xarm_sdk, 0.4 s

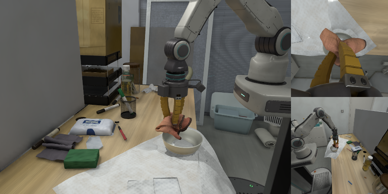R 440 225 117, -1 0 -100, 28 -96 0, 14. Camera 462 888 425, 11 -94 -32, -99 -12 2
arm.set_servo_cartesian([439.8, 225.4, 116.9, 179.8, 0.4, 16.0])
arm.set_gripper_position(115)

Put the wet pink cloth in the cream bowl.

arm.set_servo_cartesian([438.5, 253.1, 113.7, 179.7, -0.1, 13.5])
arm.set_gripper_position(74)
